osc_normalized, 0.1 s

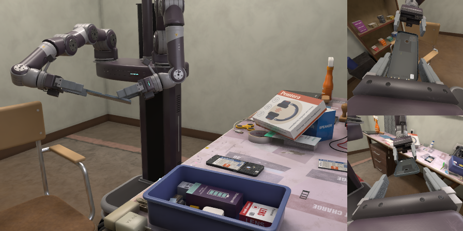R 504 106 180, -53 81 -26, 73 59 35, 94. L 424 225 155, 69 -66 -30, -72 -59 -36, 76. Camera 1339 1031 423, -81 -51 -28, -53 85 -1

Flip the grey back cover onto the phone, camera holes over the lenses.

[-0.032, 0.059, -0.022, 0.000, 0.000, 0.000, -1.00, 0.000, 0.000, 0.000, 0.000, 0.000, 0.000, -0.53]
